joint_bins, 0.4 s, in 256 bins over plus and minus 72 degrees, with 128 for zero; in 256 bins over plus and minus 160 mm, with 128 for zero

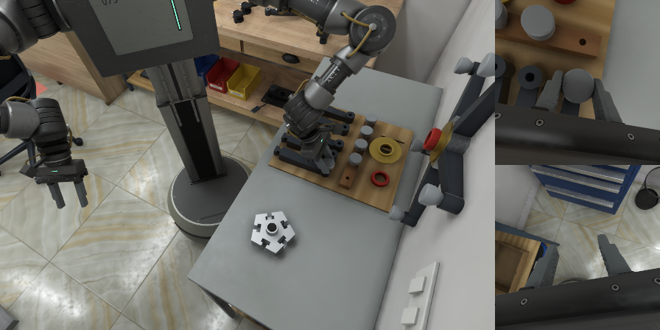R joints 101 29 -147 144 -70 -63 38, 409 -336 173, 56 -12 -82, -23 -97 -1, 56. L joints 80 45 -126 115 -70 -53 33, 438 426 66, 37 40 -84, 73 -68 0, 40. Torso joints 914. Camera 896 90 884, -54 9 -83, 25 97 -7

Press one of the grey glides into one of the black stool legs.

128 128 127 129 128 126 129 129 131 125 127 134 116 126 143 135 128
